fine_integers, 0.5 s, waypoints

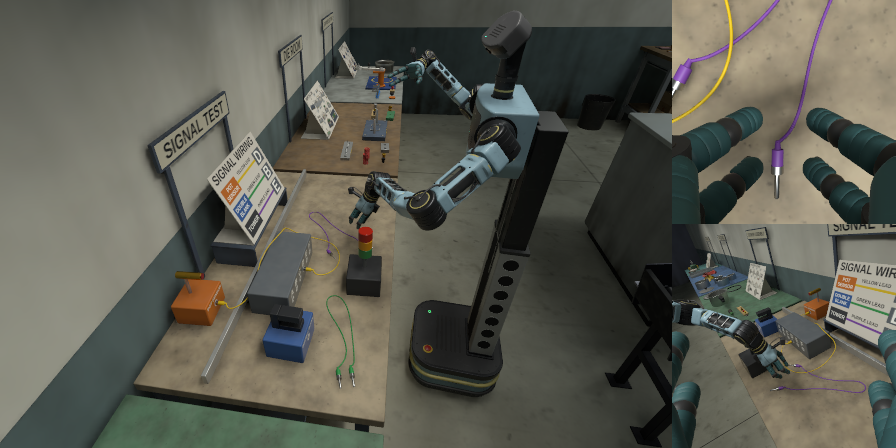R 397 -368 543, 37 91 -16, 89 -40 -21, 112, tips 19 -66 131, 19 66 131, -19 66 131, -19 -66 131. L 501 115 113, 36 -10 -93, -29 -96 -1, 26, tips 18 21 131, 19 -21 131, -19 -22 131, -19 21 131. Base. Camera 276 1295 973, 21 -78 -59, -97 -24 -3
39660,-36787,54256,-16922,-8923,-12402,11170,1857,-6585,13115,1857,6570,13121,-1857,6570,13121,-1857,-6570,13121,50100,11484,11251,30067,-4567,5889,2571,1834,2115,13088,1857,-2076,13092,-1857,-2168,13121,-1857,2072,13117,0,0,0

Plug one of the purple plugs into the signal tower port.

39709,-36762,54249,-16934,-8939,-12401,11170,1857,-6583,13116,1857,6567,13123,-1857,6567,13123,-1857,-6567,13123,50639,11882,8890,30670,-4642,3013,2635,1832,2157,13089,1857,-2155,13134,-1857,-2216,13135,-1857,2056,13122,-7,-18,8
